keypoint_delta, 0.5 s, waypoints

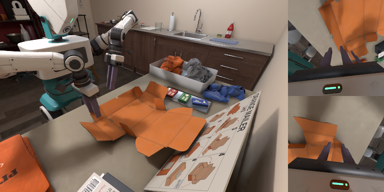R -223 424 470, 7 99 8, -78 0 63, 44. L -171 364 614, -17 93 -33, 57 -18 -80, 34. Base. Camera 495, 1 57 82, 100 -2 0

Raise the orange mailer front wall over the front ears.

R500500500501501499501501499 L560491536505500502541509506 B500500500
